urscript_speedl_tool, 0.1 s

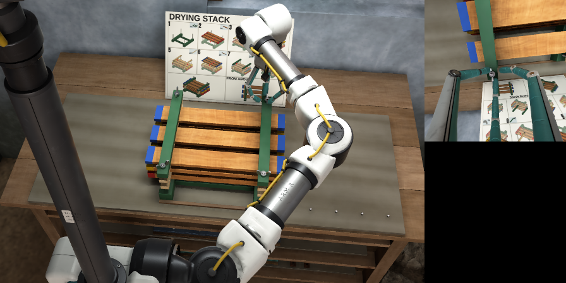R 146 1124 990, -1 100 -1, -74 0 67, 24, tips 0 -19 200, 16 9 200, -16 10 200. Base. Camera 1302, -1 81 59, 100 1 0

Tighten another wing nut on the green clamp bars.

speedl(in_tool([-0.008, -0.004, 0.000, -0.01, 0.00, 0.35]), a=5)
rq_move(223)
set_thumb([0.000, 0.000, 0.000])
set_index([0.000, 0.000, 0.000])
set_middle([0.000, 0.000, 0.000])
set_base([0.000, 0.000, 0.00])
